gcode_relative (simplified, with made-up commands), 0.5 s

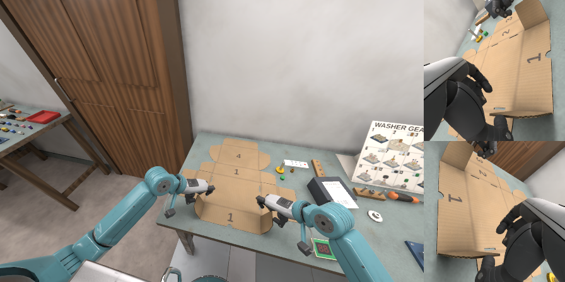R 386 -134 67, 5 5 -100, 63 78 7, 26, tips 16 19 106, 16 76 108, 6 44 74. L 388 126 68, 5 -5 -100, -62 78 -7, 27, tips 15 -18 106, 17 -76 107, 6 -44 74. Base. Head 13 42. Camera 124 19 633, 72 17 -67, 23 -97 0

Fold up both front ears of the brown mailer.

T1 G91 G1 X6.1 Y61.5 Z-23.4 A2.1 B0.6 C-18.1 S25.6
T1 M100 (thumb) 1.7 0.5 -0.5
T2 G91 G1 X5.8 Y-62.1 Z-24.2 A-2.3 B0.7 C18.3 S25.1
T2 M100 (thumb) 0.2 0.4 0.4
M100 (base) 0.5 0.1 0.0
